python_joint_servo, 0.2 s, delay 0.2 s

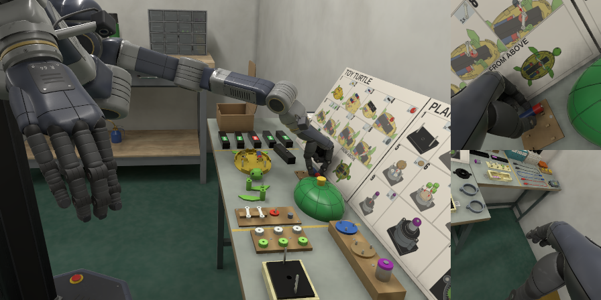R joints -32 81 55 106 -65 -97 -35, 494 -316 245, 0 0 -100, 89 -45 0, 96, tips 15 -12 123, 21 106 124, 4 106 125, -13 107 122, -28 104 102. L joints 25 74 -78 37 46 -56 46, 734 304 20, 0 0 -100, -90 -43 0, 2, tips 15 -35 125, 15 -61 126, 6 -44 74, -10 -41 66, -21 -39 59. Torso joints 495. Camera 755 -599 436, -28 88 -38, 95 32 3
right.servo_j([-0.550, 1.412, 0.960, 1.842, -1.133, -1.689, -0.605])
right.gripper.move(0.096)
right.move_thumb(0.015, -0.012, 0.123)
right.move_index(0.021, 0.106, 0.124)
right.move_middle(0.004, 0.106, 0.125)
right.move_ring(-0.013, 0.107, 0.122)
right.move_little(-0.028, 0.104, 0.102)
left.servo_j([0.434, 1.299, -1.365, 0.651, 0.795, -0.981, 0.806])
left.gripper.move(0.002)
left.move_thumb(0.015, -0.035, 0.125)
left.move_index(0.015, -0.061, 0.126)
left.move_middle(0.006, -0.044, 0.074)
left.move_ring(-0.010, -0.041, 0.066)
left.move_little(-0.021, -0.039, 0.059)
torso.move(0.495)

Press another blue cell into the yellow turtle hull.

left.gripper.move(0.000)
left.move_thumb(0.017, -0.048, 0.120)
left.move_index(0.017, -0.050, 0.121)
left.move_middle(0.006, -0.044, 0.071)
left.move_ring(-0.010, -0.041, 0.063)
left.move_little(-0.021, -0.039, 0.057)
